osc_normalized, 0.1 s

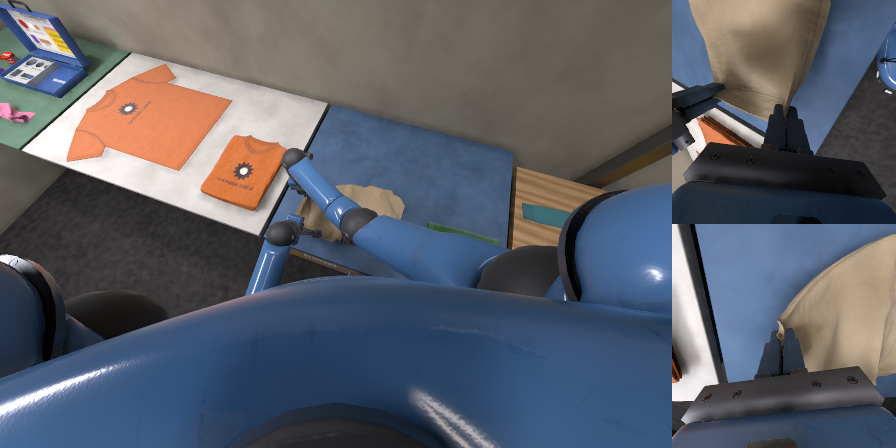R 562 57 873, 4 -8 -100, -21 -98 7, 8. L 418 98 883, 46 -11 -88, -80 37 -47, 7. Base. Head -6 67. Camera 87 -6 1664, 38 -4 -92, -11 -99 0

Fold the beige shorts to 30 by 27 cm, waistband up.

[0.001, -0.002, 0.053, 0.000, 0.000, 0.000, 0.89, -0.004, 0.001, 0.055, 0.000, 0.000, 0.000, 0.84, 0.000, 0.000, 0.000, 0.000, 0.000]
